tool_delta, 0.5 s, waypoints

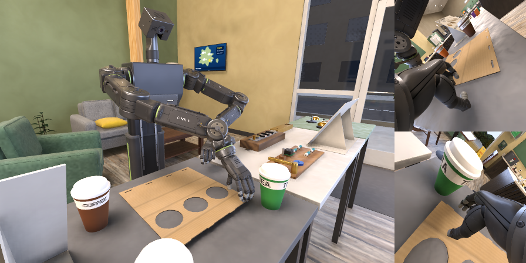R 131 343 556, -3 100 3, 69 5 -73, 56, tips 13 5 105, 18 74 105, 4 74 105, -11 72 102, -24 74 92. L 34 357 784, -10 96 -27, 34 29 89, 22, tips 13 -15 91, 14 -63 91, 5 -37 62, -8 -33 55, -18 -33 50. Base. Camera 387, 0 26 97, 100 0 0

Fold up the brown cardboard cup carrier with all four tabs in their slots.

R502500500500500500496t500501500i500497500m500497500r500500500l501501500 L501499500500500500499t500501500i500500501m500500499r500500500l500500500 B500501500
